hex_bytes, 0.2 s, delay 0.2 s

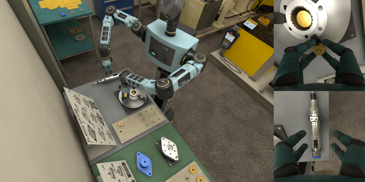R -198 979 918, 0 100 0, -43 0 90, 59, tips 19 -38 131, 19 38 131, -19 37 131, -19 -38 131. L -35 1017 696, 0 100 -1, 4 -1 -100, 14, tips 19 15 131, 19 -15 131, -19 -15 131, -19 15 131. Base. Camera 1079, 4 81 59, 100 -5 0

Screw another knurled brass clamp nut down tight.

800800800800800800785800800800800800800800800800800800800800800800800800800EBE7FF7BC8018008468058008408048007C17FF800800800
